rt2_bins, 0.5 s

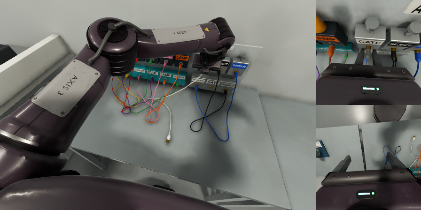R 343 -385 381, 0 0 -100, 0 100 0, 110. L 705 -68 183, 64 -1 -77, -2 -100 0, 23. Base. Head 14 52. Camera 128 16 582, 60 15 -79, 24 -97 0

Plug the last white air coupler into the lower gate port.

0 128 128 128 128 128 128 0 103 130 151 129 127 117 201 128 128 128 128 128
